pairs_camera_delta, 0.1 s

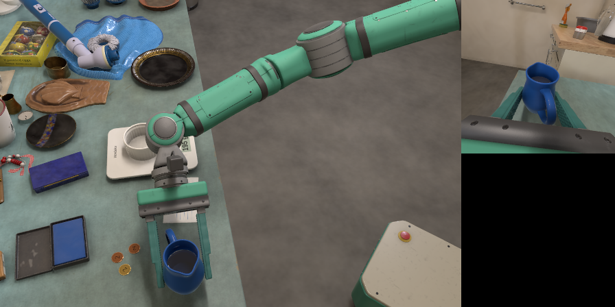R -84 224 748, 17 96 -22, -98 14 -14, 74. Camera 1547, 1 -66 -75

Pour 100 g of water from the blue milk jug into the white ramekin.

position x=+0 y=-4 z=-5 rotation rx=-0.2 ry=+0.0 rz=-0.1 grip=-10
